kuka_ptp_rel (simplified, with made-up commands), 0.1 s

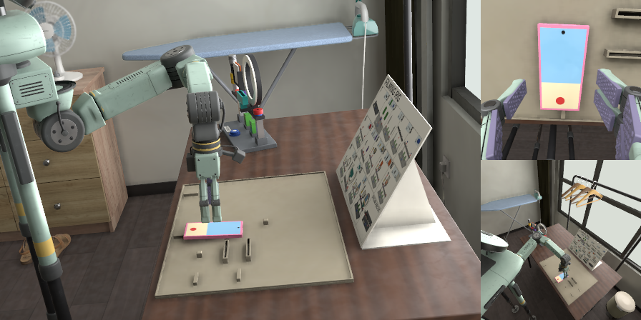R joints -2 104 88 113 73 87 -84, 466 -367 853, -5 3 -100, -45 -89 0, 82. Torso joints 604. Base. Camera -23 -1596 1497, 39 84 -38, 88 -46 -11

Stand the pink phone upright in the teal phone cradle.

PTP_REL {A1 0.34, A2 0.21, A3 0.15, A4 -0.01, A5 0.06, A6 0.11, A7 -0.19}
